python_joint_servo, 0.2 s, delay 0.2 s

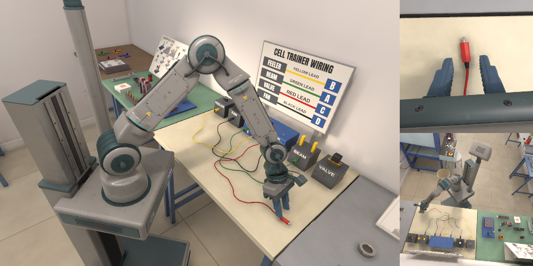R joints -37 41 -32 111 3 17 50, 596 45 898, 32 -26 -91, -62 -79 1, 34. Torso joints 544. Base. Camera 383 -471 1555, -13 80 -59, 98 18 4
arm.servo_j([-0.652, 0.717, -0.559, 1.940, 0.054, 0.301, 0.873])
arm.gripper.move(0.034)
torso.move(0.544)
base.move(0.000, 0.000, 0.000)

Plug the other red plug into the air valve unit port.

arm.servo_j([-0.563, 0.779, -0.486, 1.917, 0.057, 0.219, 0.820])
